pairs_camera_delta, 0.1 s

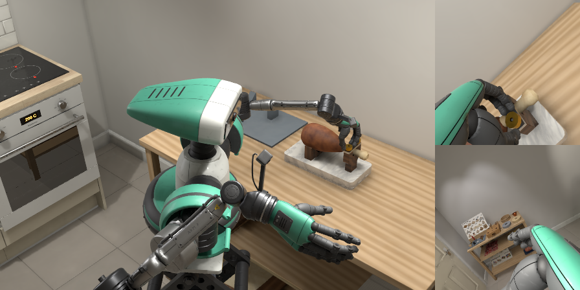R 245 163 1145, 92 14 36, 26 46 -85, 96, tips 15 -12 123, 21 106 124, 4 106 125, -13 107 122, -28 104 102. L 466 -1 2038, 7 83 55, -80 38 -46, 30, tips 16 -25 124, 24 -69 125, 6 -69 126, -10 -40 65, -21 -39 59. Base. Camera 1325, -6 -83 -56

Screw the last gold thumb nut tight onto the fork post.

R: position x=+0 y=+1 z=-1 | L: position x=+1 y=+2 z=-1 rotation rx=-1.4 ry=-19.3 rz=-12.5 grip=-1 thumb thumb_x=+0 thumb_y=+0 thumb_z=+0 index index_x=+0 index_y=+0 index_z=+0 middle middle_x=+0 middle_y=+0 middle_z=+0 ring ring_x=+0 ring_y=+0 ring_z=+0 little little_x=+1 little_y=+1 little_z=+1 | base forward=+0 left=+0 turn_left=+0.0
